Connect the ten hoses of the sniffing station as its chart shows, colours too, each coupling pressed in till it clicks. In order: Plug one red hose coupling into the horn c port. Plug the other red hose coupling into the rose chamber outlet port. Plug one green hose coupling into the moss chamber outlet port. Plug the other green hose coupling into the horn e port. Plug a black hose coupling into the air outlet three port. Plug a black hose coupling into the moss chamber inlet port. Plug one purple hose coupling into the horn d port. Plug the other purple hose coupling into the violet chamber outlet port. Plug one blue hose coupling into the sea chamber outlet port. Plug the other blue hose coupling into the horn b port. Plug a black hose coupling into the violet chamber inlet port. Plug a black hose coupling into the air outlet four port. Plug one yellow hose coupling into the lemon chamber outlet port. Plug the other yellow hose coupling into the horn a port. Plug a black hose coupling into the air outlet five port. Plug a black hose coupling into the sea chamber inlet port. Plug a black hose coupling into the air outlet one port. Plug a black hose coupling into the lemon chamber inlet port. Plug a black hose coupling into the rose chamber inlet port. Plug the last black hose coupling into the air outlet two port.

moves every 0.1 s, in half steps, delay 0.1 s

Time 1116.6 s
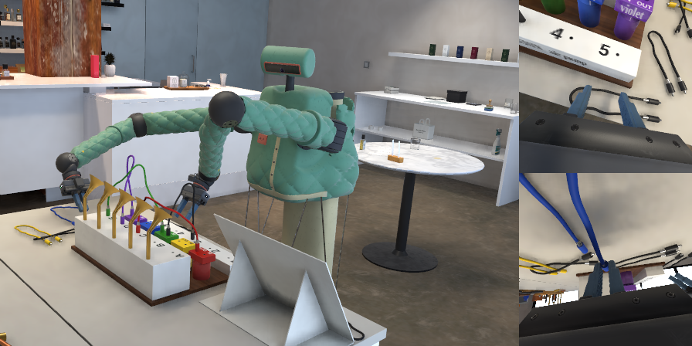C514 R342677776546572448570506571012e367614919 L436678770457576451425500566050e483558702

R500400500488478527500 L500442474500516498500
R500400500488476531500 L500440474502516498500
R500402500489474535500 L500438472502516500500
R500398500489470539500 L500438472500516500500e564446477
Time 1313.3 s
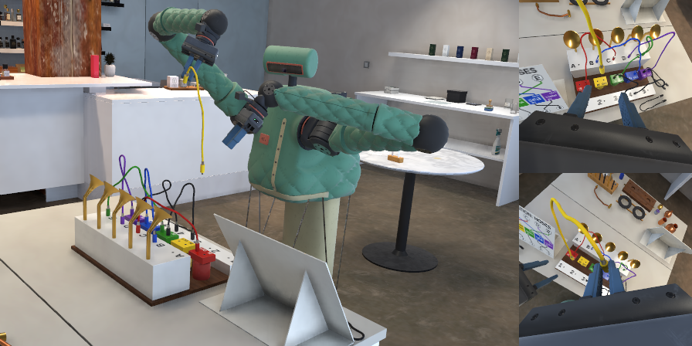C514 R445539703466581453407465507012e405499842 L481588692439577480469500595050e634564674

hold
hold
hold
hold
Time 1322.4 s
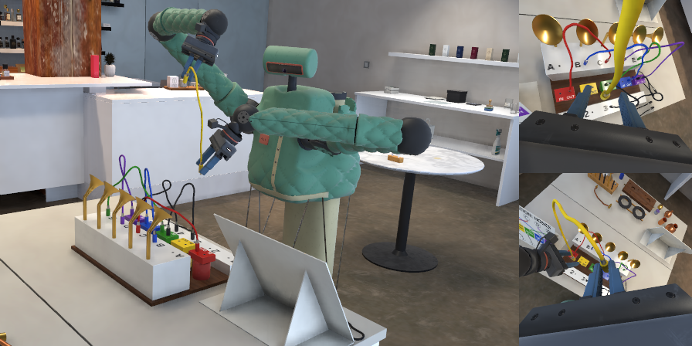C514 R445539703466581453407465507012e405499842 L461607684437578498471479593050e620566668

hold
hold
L499496504500500500460
L499496504500500500460
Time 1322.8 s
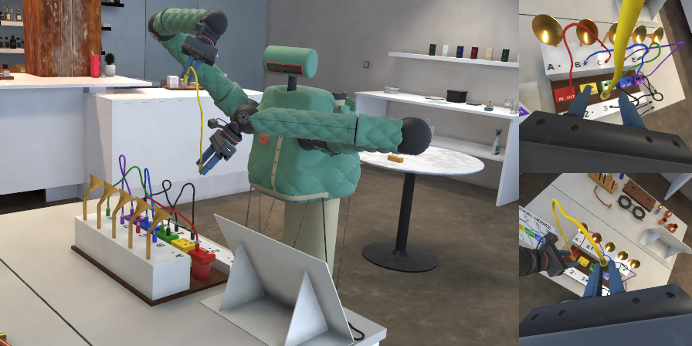C514 R445539703466581453407465507012e405499842 L461607684437578498471479593050e620566668

L499496504500500500460
L500496502500500500478
hold
L501498504
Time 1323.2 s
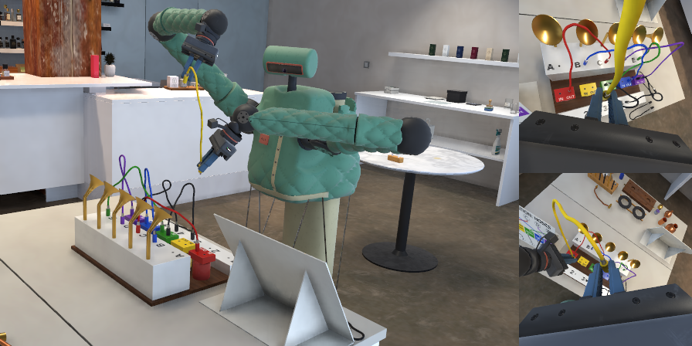C514 R445539703466581453407465507012e405499842 L461607684437578498471478593012e620566668

L501498504
hold
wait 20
R499504504 L499496494498500500500
R500512502498502500500 L498496484
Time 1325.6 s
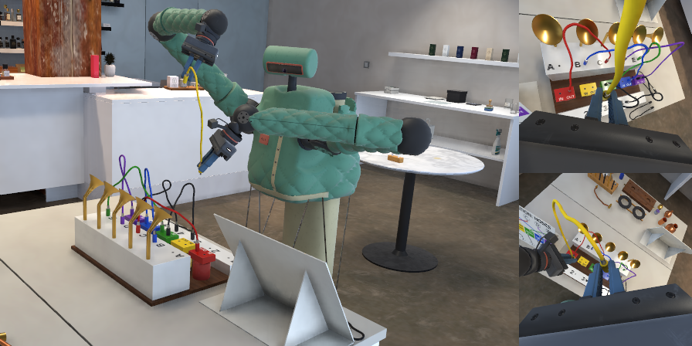C514 R445539703466581453407465507012e405499842 L461607684437578498471478593012e620566668

R500530498e499510480 L498496467496498499500
R501544494498504500500 L498498453494498499500
R501560492498506500500 L497502435492496499500e492502497
R503570490496506499500 L497508423490496499500e490502497
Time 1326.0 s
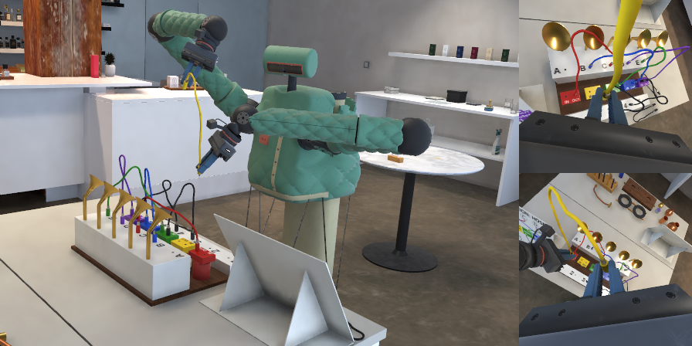C514 R445545702465581453407465509012e405500841 L460607678437578496470481593012e620566667

R502582488496506499500 L496518425488496498500e486502496
R502586488496508499500 L497534437488496498500
R501584490496508499500 L497556451488494498500
R503580490496506499500 L500574460488494498500
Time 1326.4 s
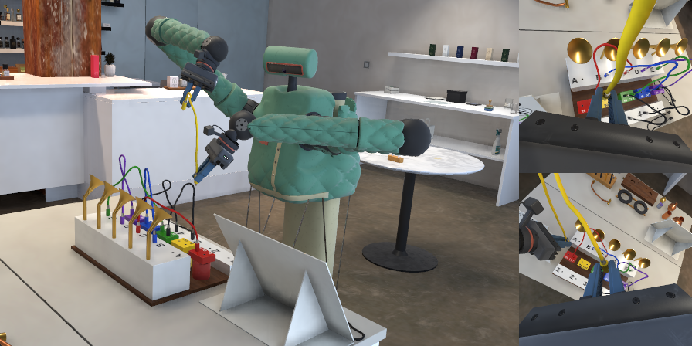C514 R445562699463580453407465515012e404504836 L459612662438578489468488594012e620567667

R503580490496506499500e498528455 L500582470488494498500
R501578490496506499500 L500584474490496497500
R502582488496508499500 L493588475490496497500e465516487
R500584488496508499500 L485584474490496499500
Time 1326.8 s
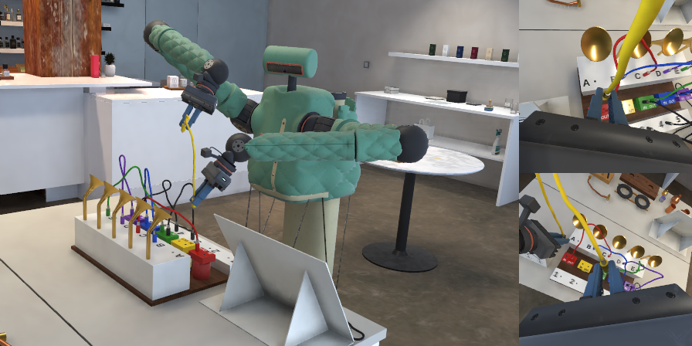C514 R446579696460579452408466520012e403509829 L459629654440578481464495593012e618571666

R502584488496506499500 L475574474492496499500
R501576490496506499500 L469560479496498499500
R501564492496506499500 L460550482
R503552494496504499500e504528460 L458542484498500500500
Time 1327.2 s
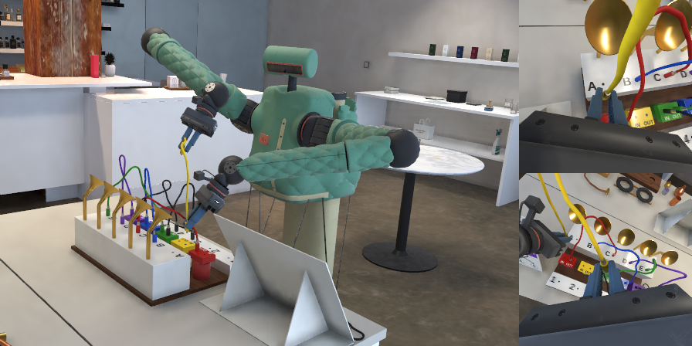C514 R446596693458578453409467525012e402515821 L455645648442578476462500593012e610575663

R502534498e506520469 L465532487
R502520502498502502500e503518476 L475520492
R502506502 L484514496
L490506501
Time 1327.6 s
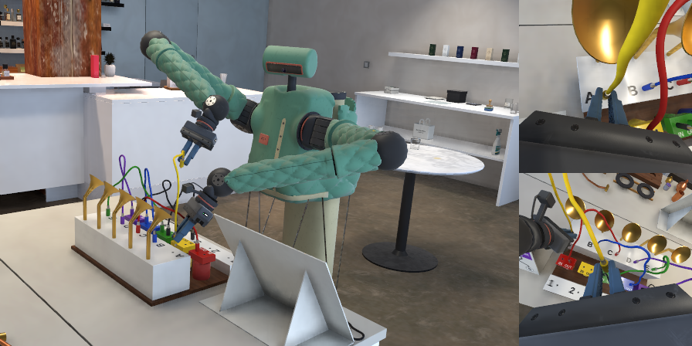C514 R446605692457577452410467528012e403518817 L447653645442578475462501593012e602576661

L496502501
hold
hold
hold
hold
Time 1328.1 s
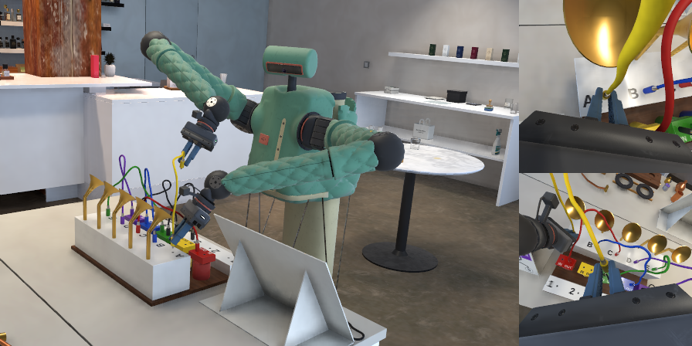C514 R446605692457576452410467528012e403518817 L446654645442577475462501593012e600577661

hold
L500500502
L502504502502498498500
L502506502
L502508502502500498500e482498498
L501508504
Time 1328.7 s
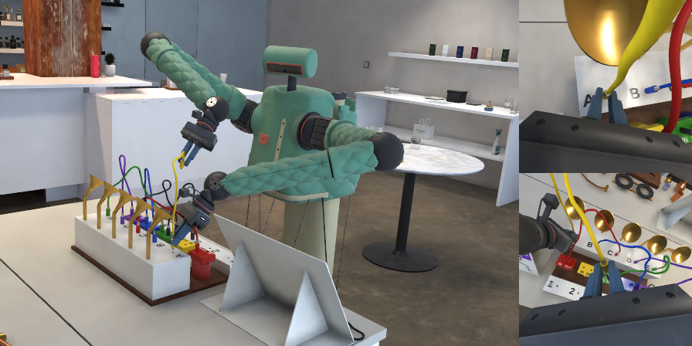C514 R446605692457576452410467528012e403518817 L446656644442578476461500592012e599577660

L499508504
L499508504
L499508504
L502510502
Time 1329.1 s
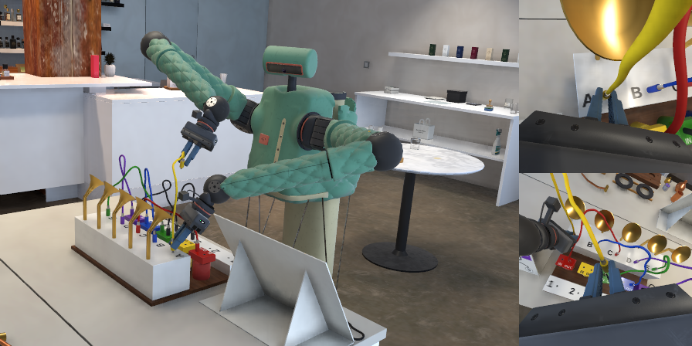C514 R446605692457576452410467528012e403518817 L446658644442578476462500592012e599577660

L502512502
L502514502
L502518502
hold
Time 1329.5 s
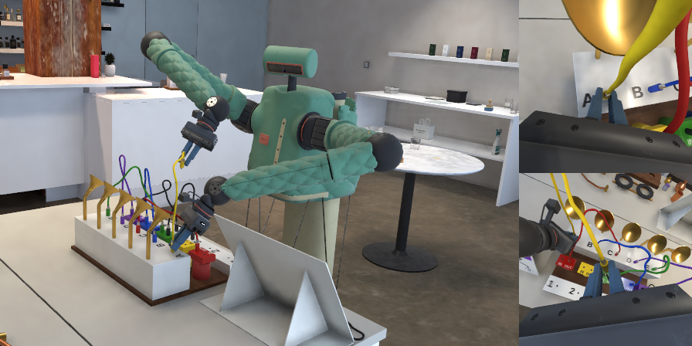C514 R446605692457576452410467528012e403518816 L446659644442578476462500592012e599578660

L502506502
L502500502
L502494502
hold
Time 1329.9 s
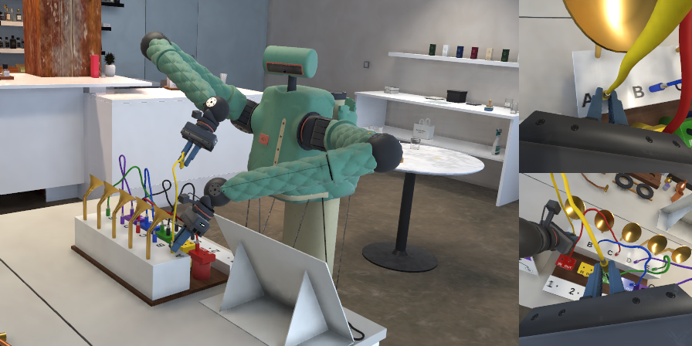C514 R446606692457576452410467528012e403518816 L446660644442578477462499592012e599578660

R501496504 L502496502
hold
hold
hold
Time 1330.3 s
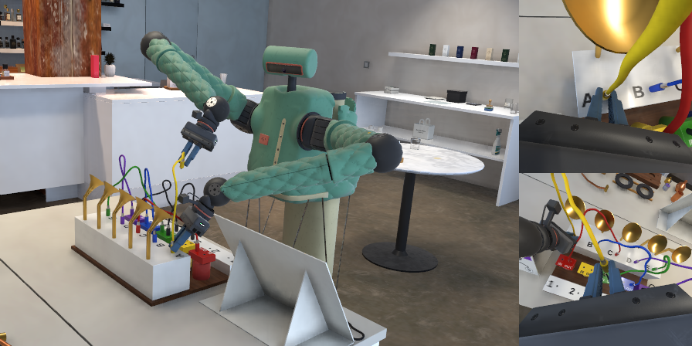C514 R446606692457576452410467528012e403518817 L446660644442578477462499592012e598578660

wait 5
L502496502500498498514
L502496502500500498511
R501498504 L504494503
R501502504498502498500 L505486505498500500500
R503510505496506497500 L507478507
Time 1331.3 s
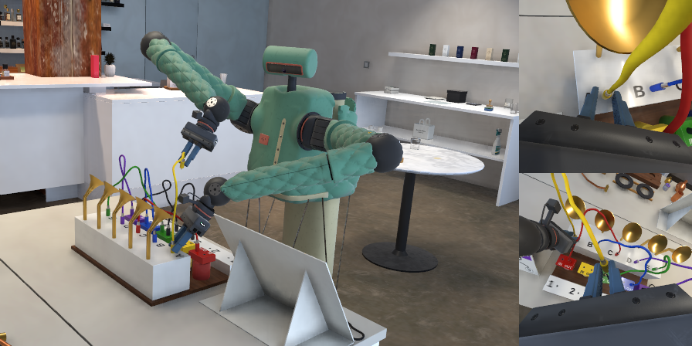C514 R446606692457576452410467529012e403518816 L446659644443579477462499592023e599578660

R507524505492510497500 L513468510
R511540506488514496500 L519462511
R515556506484520496500 L526454514
R519566507480524495500 L534446519e527484508
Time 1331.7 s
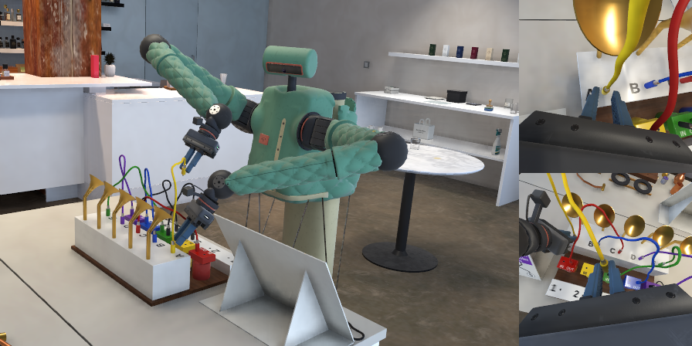C514 R448612692455575451412471538012e403521814 L449653646443579476461500592023e602576661

R521574507478526495500 L550442521
R521570507477526493500 L557442526
R521574507477526493500 L563442525
R521576507477524493500 L565440523
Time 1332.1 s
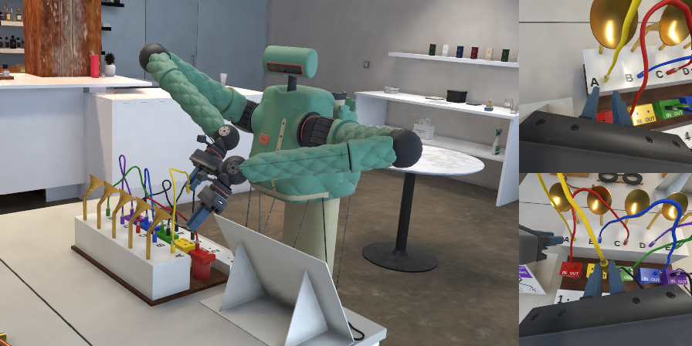C514 R452628693449569449420482557012e404529805 L460642650443578476462500592023e614574664

R514576504477524493500 L572436520
R506570497479520493500 L574432518
R493566489482516496500 L574426516
R484558482488512496500e505556466 L574428516
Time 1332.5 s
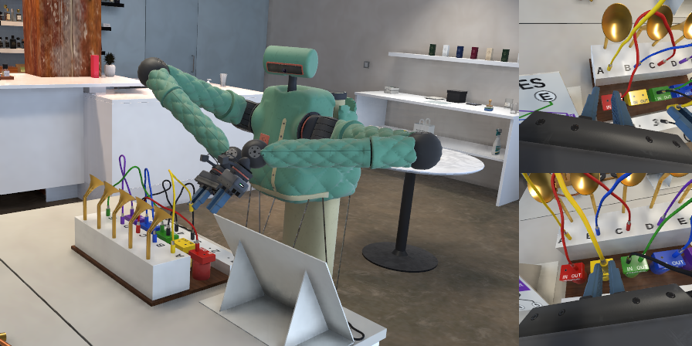C514 R454644692444564448429496571012e404542796 L475629653443578476462500592023e630576670

R475550476e501546476 L573430514
R469542474496502499500 L571430514
R471532478 L571430514
R476524483 L569432514
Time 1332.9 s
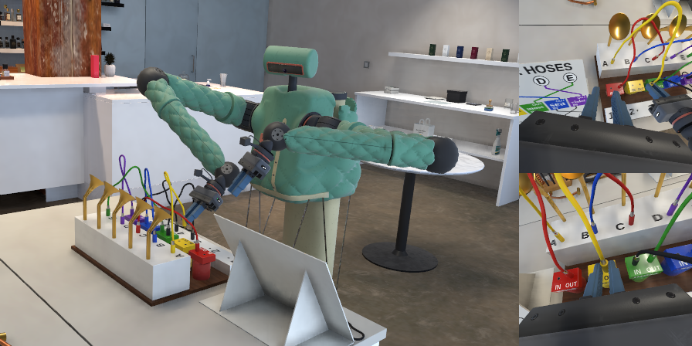C514 R449654687442563447433500574012e404551791 L490615656443578476462500592023e645580677

R485514490 L561440513
R493508495 L549452511
R496502499 L531466506
L520478505
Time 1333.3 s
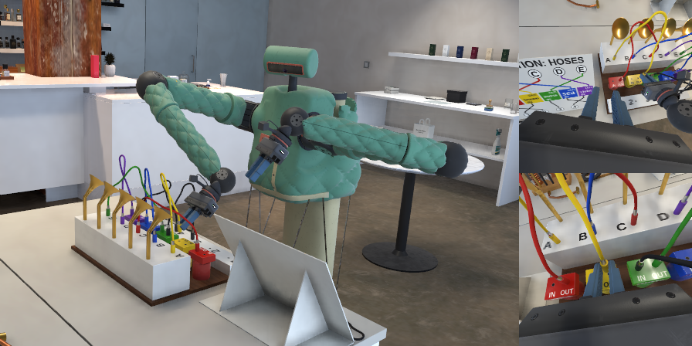C514 R447657684442562447432500574012e404554791 L501604658443578476462500592023e655585683

L508488503
L503494505
L501496504
hold
hold
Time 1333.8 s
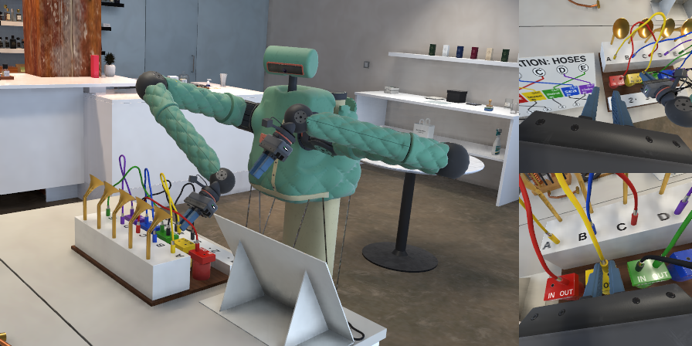C514 R446658684443562447432500574012e404555791 L503603658443579476462500592023e657586684

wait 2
R502504502495500505500
R502512502490500511500
R503516505488500514500
R504512503486500514500
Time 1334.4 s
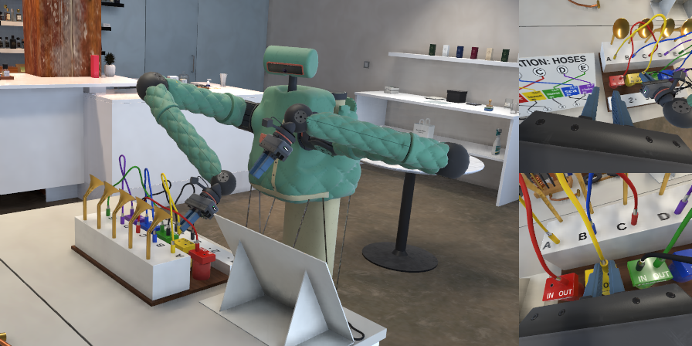C514 R446659684440559445432500574012e405556789 L503603658443579476462500592023e657586684

R502506502490500511500
hold
R499496504
hold
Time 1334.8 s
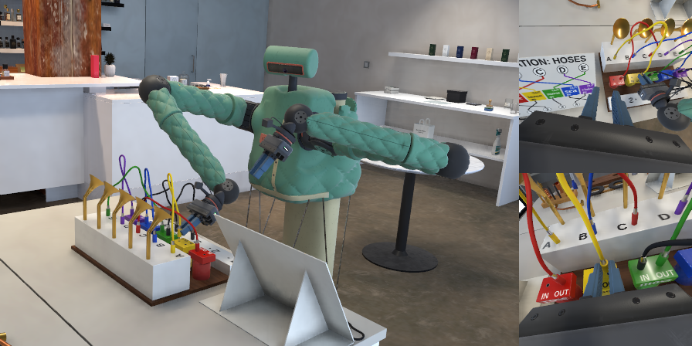C514 R447661684436551442432500574012e407557786 L503603658443579476462500592023e657586684

hold
hold
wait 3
R499500504
R499504504
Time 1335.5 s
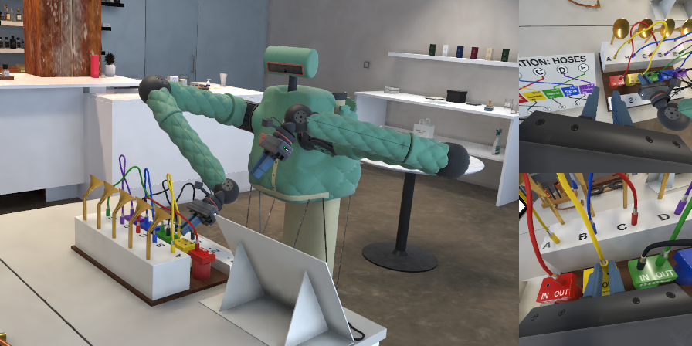C514 R447661684437551442432500574012e407557786 L503603658443579476462500592023e657586684

R499508504
R500508502
R500508502
R501506504
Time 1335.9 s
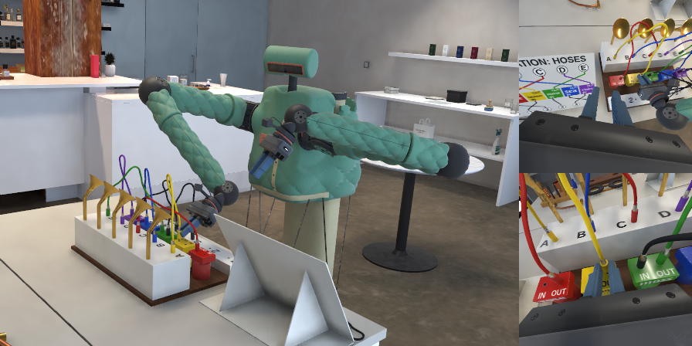C514 R447663684437551442432500574012e407559786 L503603658443579476462500592023e657586684

R499508504
R499510504
R499512504
R499514504
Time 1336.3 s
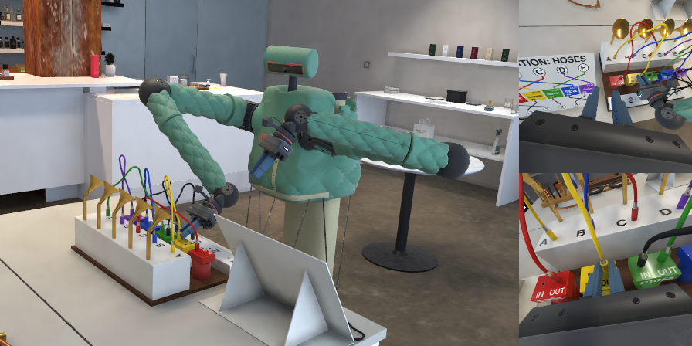C514 R447664684436550441432500574012e407560785 L503603658443579476462500592023e657586684

R499516504
R499512504
R499506504
R499502504
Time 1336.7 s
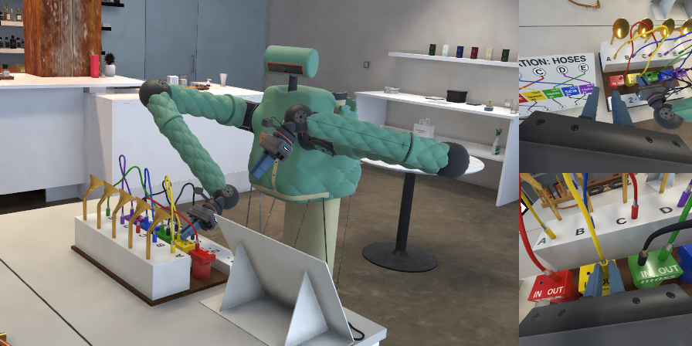C514 R447666685436549441432500574012e408561785 L503603658443579476462500592023e657585684

R499496504
hold
hold
R499498504
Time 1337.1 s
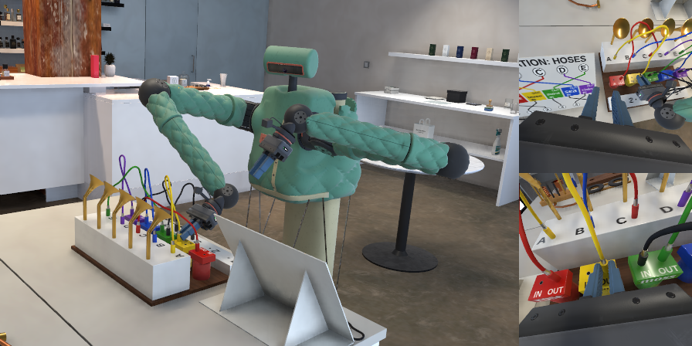C514 R447666684437551442432500574012e407561785 L503603658443579476462500592023e657586684

hold
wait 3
R499498504500502500515
R499496504500502500511
R501492504
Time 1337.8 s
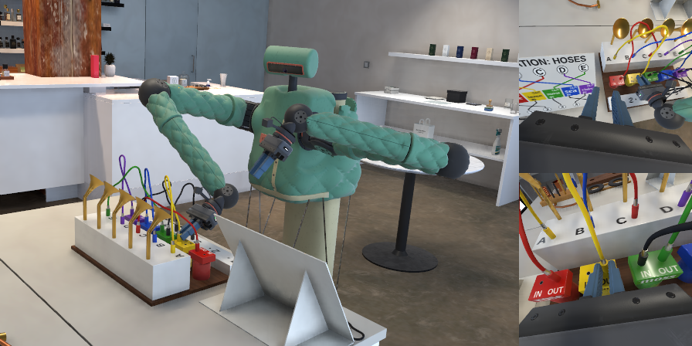C514 R447666684436551442432500574012e407561785 L503603658443579476462500592023e657586684

R503484505
R505474507
R509462509
R512454512
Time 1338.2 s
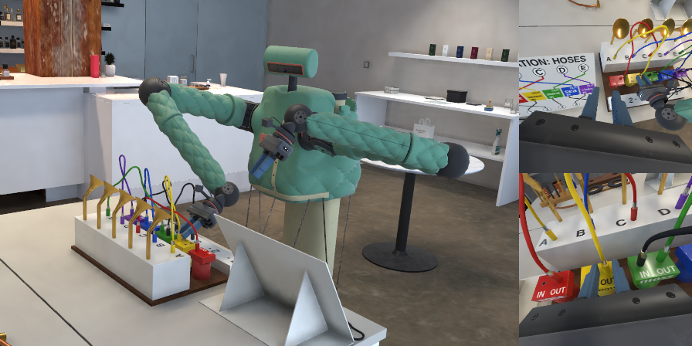C514 R447663685436551442433500574023e407559786 L503603658443579476462500592023e657586684

R516446516
R519446521
R528446528
R537448537502500498509
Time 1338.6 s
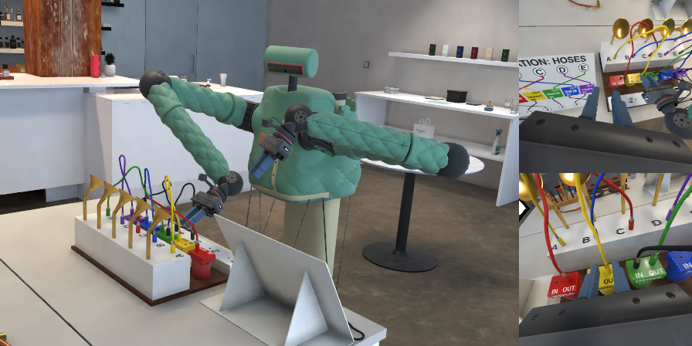C514 R450654688436551442433500574023e407552788 L503603658443579476462500592023e657586684

R541456554506500499500
R545466569510500497500
R541482580517500494500
R540494590523502491500
